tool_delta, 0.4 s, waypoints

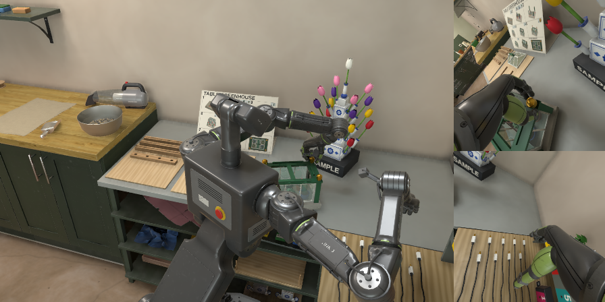R 516 812 899, 0 100 0, 74 0 67, 96, tips 15 -12 123, 21 106 124, 4 106 125, -13 107 122, -28 104 102. L 363 898 1372, 0 100 0, 75 0 -66, 28, tips 15 -25 125, 24 -68 125, 6 -68 125, -10 -40 66, -21 -39 59. Base. Camera 1065, -1 53 85, 100 1 0

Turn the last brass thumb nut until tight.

R501499499t500500500 L501500499499500495501t499501500i500499500m500500500r500499499l501500499 B500500500
